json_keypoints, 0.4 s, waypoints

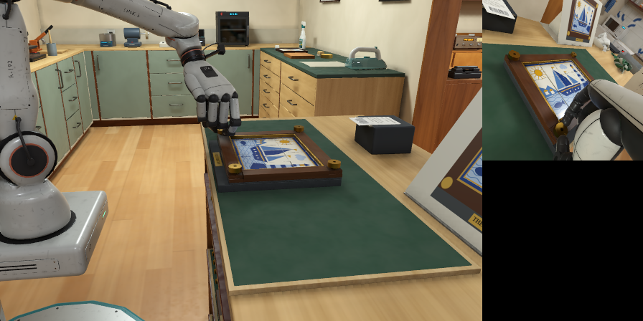R 502 124 44, 2 1 -100, 49 -87 0, 7, tips 20 47 153, 26 86 156, 9 64 89, -14 60 80, -31 59 73. Base. Camera 427 -855 346, 12 93 -36, 99 -13 1
{"arm": {"points": [499.5, 122.3, 163.6, 495.1, 135.7, 43.7, 508.4, 112.2, 43.6], "thumb": [20.4, 46.8, 153.4], "index": [25.5, 86.3, 155.8], "middle": [9.1, 64.0, 89.2], "ring": [-14.0, 60.1, 80.0], "little": [-30.7, 58.9, 72.5]}, "base": [0.0, 0.0, 0.000]}

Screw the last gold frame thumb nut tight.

{"arm": {"points": [502.8, 126.6, 163.2, 499.9, 136.8, 43.3, 505.6, 117.6, 43.2], "thumb": [27.4, 61.7, 147.5], "index": [27.9, 72.5, 148.9], "middle": [9.1, 63.4, 89.5], "ring": [-14.2, 60.5, 79.5], "little": [-30.7, 59.9, 72.5]}, "base": [0.2, 0.2, 0.000]}
